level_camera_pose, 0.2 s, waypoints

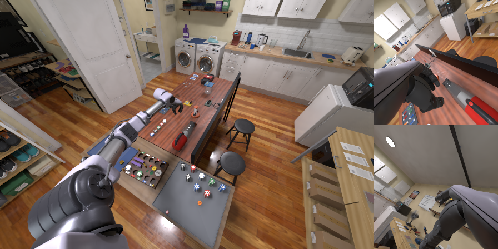R 263 570 -213, 76 47 45, 41 -88 24, 96, tips 15 -12 123, 26 105 124, 5 106 125, -16 106 122, -40 102 103. L -68 643 702, 0 100 0, -74 0 -68, 26, tips 15 -27 125, 22 -67 125, 5 -67 125, -11 -40 66, -27 -38 59. Base. Head 59 48. Camera 998, 0 75 67, 100 0 0
R566642197576547545541412524096t500500500i500500500m500500500r500500500l500500500 L483661426500600500426500432026t500500500i500500500m500500500r500500500l500500500 B500500500 E500500

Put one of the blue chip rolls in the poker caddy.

L487663420500600500422500438042t500510500i501491500m500491500 E499500
